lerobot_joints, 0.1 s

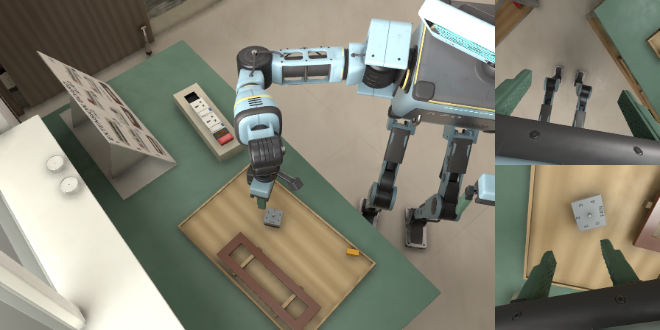R joints 109 83 -68 106 -89 100 118, 436 -489 106, -1 -1 -100, 100 -8 -1, 58. L joints 148 15 -88 91 -65 97 -102, 462 17 260, 0 0 -100, 0 -100 0, 110. Torso joints 338. Base. Camera 1002 -358 1204, -50 -16 -85, -23 97 -4
{"right_j1.pos": 108.7, "right_j2.pos": 82.7, "right_j3.pos": -68.1, "right_j4.pos": 105.9, "right_j5.pos": -89.3, "right_j6.pos": 99.6, "right_j7.pos": 117.6, "right_grip.pos": 53, "left_j1.pos": 147.7, "left_j2.pos": 14.7, "left_j3.pos": -88.4, "left_j4.pos": 90.6, "left_j5.pos": -64.8, "left_j6.pos": 97.5, "left_j7.pos": -101.9, "left_grip.pos": 100, "t1.pos": 338.0, "forward.pos": 0.0, "left.pos": 0.0, "turn_left.pos": 0.0}

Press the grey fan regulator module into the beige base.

{"right_j1.pos": 114.4, "right_j2.pos": 78.2, "right_j3.pos": -75.6, "right_j4.pos": 104.3, "right_j5.pos": -89.9, "right_j6.pos": 97.2, "right_j7.pos": 118.1, "right_grip.pos": 53, "left_j1.pos": 147.9, "left_j2.pos": 14.7, "left_j3.pos": -88.3, "left_j4.pos": 90.6, "left_j5.pos": -64.7, "left_j6.pos": 97.6, "left_j7.pos": -101.9, "left_grip.pos": 100, "t1.pos": 336.8, "forward.pos": -0.1, "left.pos": 0.1, "turn_left.pos": 0.0}
